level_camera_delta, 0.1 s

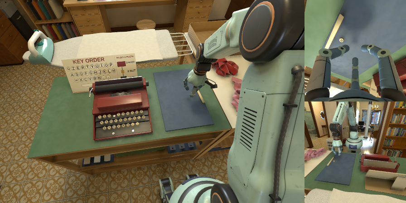R 219 599 472, 0 100 2, -96 0 -29, 35, tips 0 -25 147, 22 13 147, -22 13 146. Base. Head -8 56. Camera 1515, 0 83 56, 100 0 0

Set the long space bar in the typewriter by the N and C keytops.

R545508536499507499501t500500500i500500500m500500500 B500500500 E500499
